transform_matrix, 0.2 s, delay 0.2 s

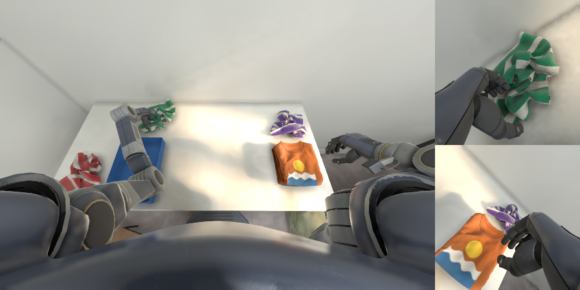R 302 -406 264, 0 0 -100, 99 17 0, 18, tips 15 30 124, 21 63 125, 4 63 125, -13 64 122, -28 66 109. L 590 384 68, 0 0 -100, -98 -20 0, 65, tips 15 -7 125, 21 -87 125, 4 -87 125, -13 -88 122, -28 -89 109. Base. Head 0 62. Camera 97 0 730, 47 0 -88, 0 -100 0
right matrix: -0.172 0.985 0.001 0.302 0.985 0.172 -0.001 -0.406 -0.001 0.001 -1.000 0.264; gripper: 0.018; thumb: 0.015 0.030 0.124; index: 0.021 0.063 0.125; middle: 0.004 0.063 0.125; ring: -0.013 0.064 0.122; little: -0.028 0.066 0.109
left matrix: 0.201 -0.980 -0.001 0.590 -0.980 -0.201 0.002 0.384 -0.002 0.001 -1.000 0.068; gripper: 0.065; thumb: 0.015 -0.007 0.125; index: 0.021 -0.087 0.125; middle: 0.004 -0.087 0.125; ring: -0.013 -0.088 0.122; little: -0.028 -0.089 0.109
base: 0.000 0.000 0.000
head: -0.001 1.081

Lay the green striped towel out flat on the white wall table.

right gripper: 0.019; index: 0.021 0.064 0.125; middle: 0.004 0.064 0.126
left matrix: 0.202 -0.979 0.002 0.593 -0.979 -0.202 0.003 0.385 -0.002 -0.003 -1.000 0.028; thumb: 0.015 -0.006 0.125
